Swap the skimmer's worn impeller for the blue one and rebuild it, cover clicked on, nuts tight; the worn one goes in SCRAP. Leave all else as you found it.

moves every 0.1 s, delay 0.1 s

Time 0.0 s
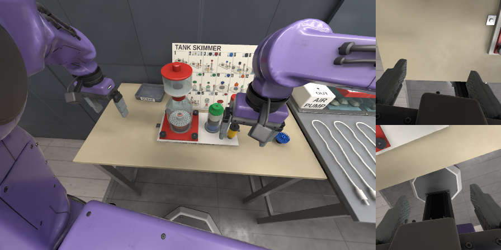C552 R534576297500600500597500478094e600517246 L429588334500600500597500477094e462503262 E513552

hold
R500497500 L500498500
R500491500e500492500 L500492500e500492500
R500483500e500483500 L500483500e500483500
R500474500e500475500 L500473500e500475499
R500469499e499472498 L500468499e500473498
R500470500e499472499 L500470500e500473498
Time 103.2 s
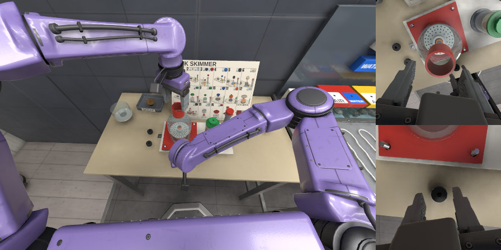C554 R492639303493595530598500522044e573563308 L485587336502600503580500439068e417519280 E497554

L455520493506531494500e436524490
L454533498506533493500e437536493
L456542504505533492500e442545494
L458550509504533492500e450551496
L460555514504532492500
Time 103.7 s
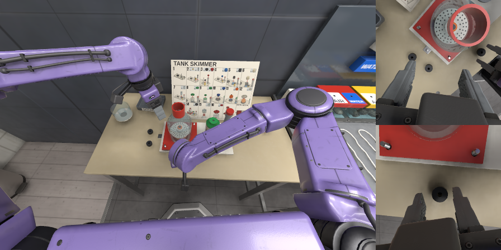C554 R492639303493595530598500522044e574563308 L466598335516598508543500410068e391535277 E497554

L464559517503529492500
L468562519502526493500
L475563518501521494500
L480562516501517496500e496538510
L488553511501511497500
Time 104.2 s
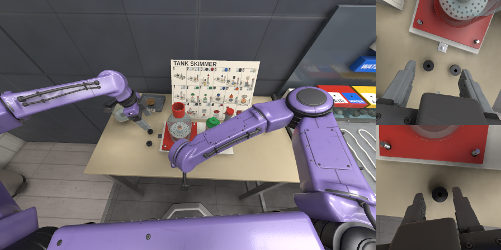C554 R492639303493595530598500522044e574563308 L452625342529596501503500400068e383554279 E497554

L494541506
L498524503
hold
hold
hold
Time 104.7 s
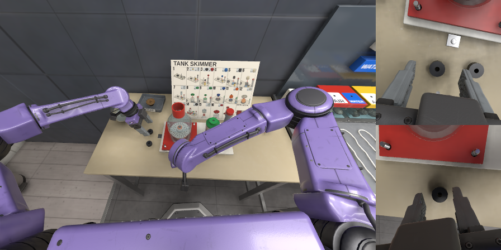C554 R492639303493595530598500522044e574563308 L449639345531595499496500400068e384560281 E497554

hold
hold
R500508500 L501508500500501500474
R500516500501500500500 L501516500
R500521501 L500522500
R500520501e496514501 L499520501
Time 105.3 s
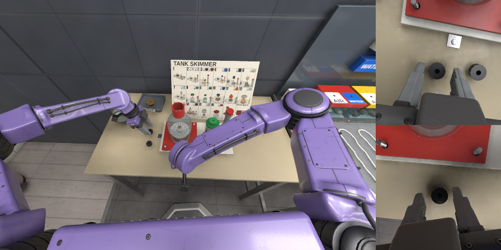C554 R492643303493595530598500522044e573565309 L449643345531595499495500400042e384562283 E497554

R500513500 L500514500
L500506499500500501500
R501501500
hold
L500500500
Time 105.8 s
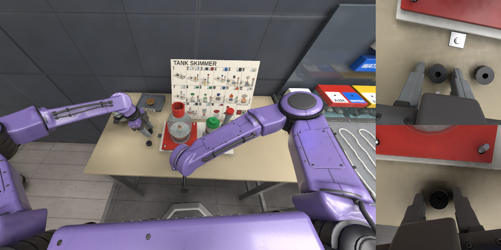C554 R492646303493595531598500522044e572567309 L449646345530595499495500400042e385563283 E497554

hold
hold
hold
L500500501
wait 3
R500500500500500500460 L500500500500500500460
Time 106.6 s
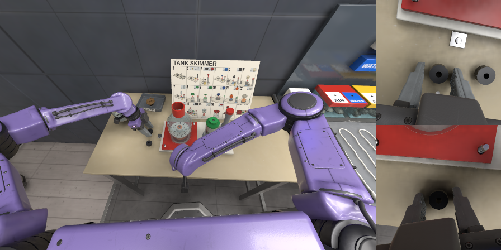C554 R492646303493595531598500522044e573567309 L449646345530595499495500400042e385563283 E497554

R500500500500500500460 L500500500500500500460
R500500500500500500473 L500500500500500500473
hold
R500498500 L501499500
R501490501500499500500 L502492500500501500500
R503480504500497500500 L506484502500503500500
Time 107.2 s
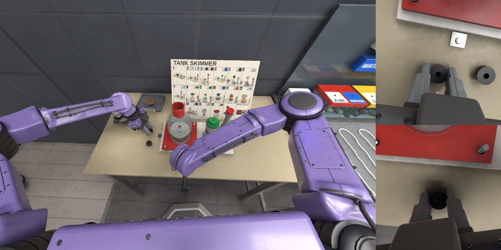C554 R492645303493595531598500522027e573566309 L449646345530595499495500400027e385562283 E497554

R509475513500488500500e525491493 L518479507500510500500
R516476523500479500500e542497488 L531479514500518500500
R523481533500472500500e553504482 L544482521500526500500
R527487537500469500500e554509479 L551485524500530501500
R525492534501471500500e545511479 L547489522500527500500e550506531
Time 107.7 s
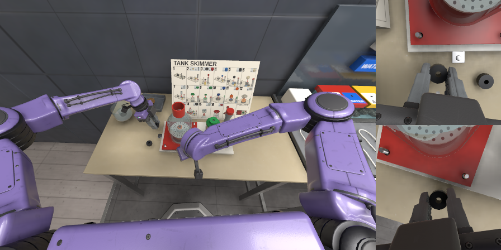C554 R499636313484595527586500550027e590565303 L463637351529595490467500406027e398561293 E497554

R520495528501475500500 L537491516501522500500e541507523
R512498516501484500500 L521496509501513500500
R505498507
hold
hold
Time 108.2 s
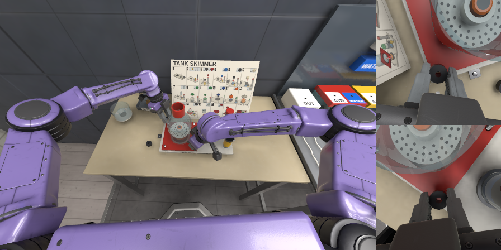C554 R505635321478595523573500569027e599568298 L473635356526595485449500414027e409564299 E497554

hold
R500504501500507500500 L500504500500506499500
R499509501500513500500 L500508499500512499500
R499514501500516500500 L499512499500516499500
R499515500500514500500 L499513500500514500500
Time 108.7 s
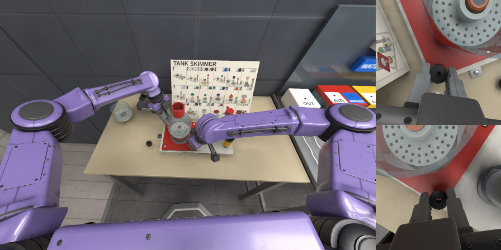C554 R505637321481595526580500560027e597568300 L473638356525595482440501420027e410566300 E497554

R500511500500509500500 L500510500500509500500
R500508500
hold
hold
R500500500
hold
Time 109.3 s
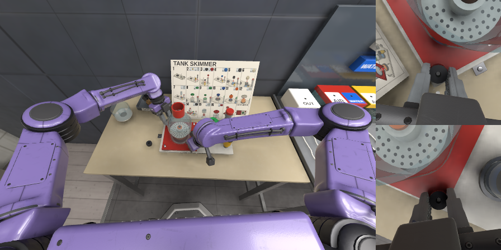C554 R505640321483595527585500553027e595569301 L473640356523595480433501425027e412567301 E497554

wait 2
R500500500500500500510 L500501500500500500510
R500500500500500500503 L500501500500500500504
R499500501 L500501499
R496500509499494500500 L505499491500497500500
R492500519499486499500 L512499482500494500500
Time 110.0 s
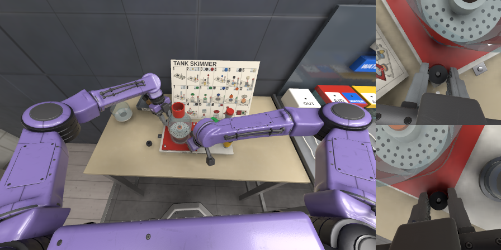C554 R504640322482595526583500556030e595569300 L474640354524595480435501424031e412567300 E497554

R487500516499484499500 L516499486499494500500
R485500503500487499500 L514499499
R501500482501493500500e506503497 L496500516499499500500
R521500465e526502485 L474500531
R530501469e533502480 L464500524
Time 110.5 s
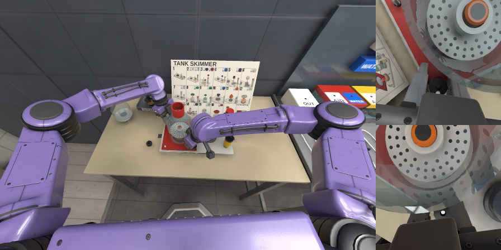C554 R504640321480595524574499567031e596570300 L474640356524595479438499422033e413567301 E497554

R524501485 L473499510
R501501512 L500500486
R479500533 L525501470
R470500531e468501520 L535500476e503497501
R476499515e475502515 L527500489
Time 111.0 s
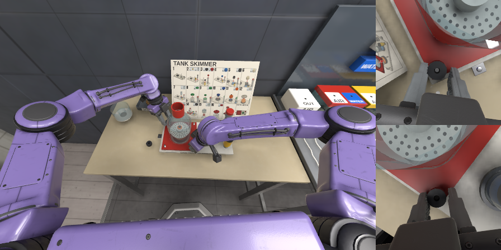C554 R502641325479595522573501568030e596569300 L476640352525595482439501421031e411566300 E497554

R499499487e499502501 L500500512
R521500466 L475500529
R531501469 L465500525
R524501484 L473499509
R501501513 L500499486
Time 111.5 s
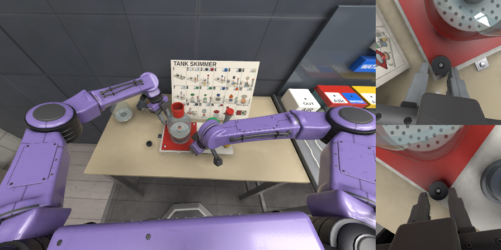C554 R508641317479595523574500568030e601570297 L468641359524595480438500421031e412568301 E497554

R479500534e477503515 L525501470
R470500531 L536501475
R476499515 L527501489
R499499486 L500500513
R521500466 L475500530
